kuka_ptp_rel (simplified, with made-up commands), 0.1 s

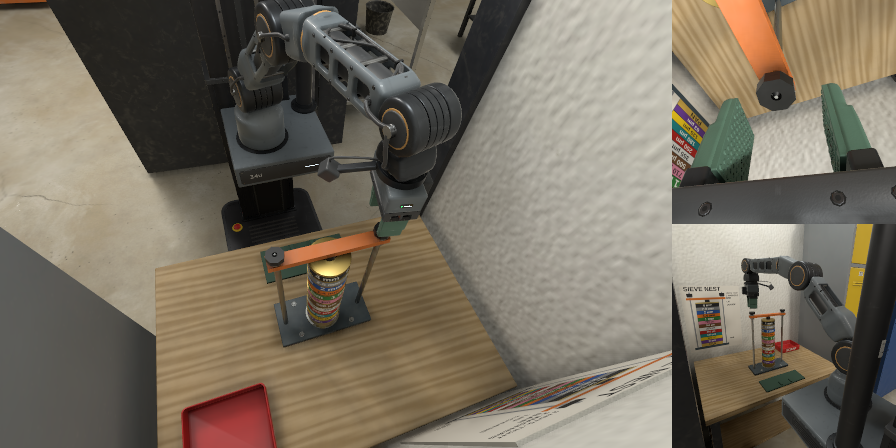R joints -12 37 52 1 92 114, 597 121 395, -1 1 -100, -98 19 2, 51. Torso joints 486. Base. Camera 852 -89 807, -52 25 -82, 33 94 8

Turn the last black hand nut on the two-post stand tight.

PTP_REL {A1 -0.26, A2 -2.27, A3 3.40, A4 -0.04, A5 -1.09, A6 -3.18}
GRIP(91.2)
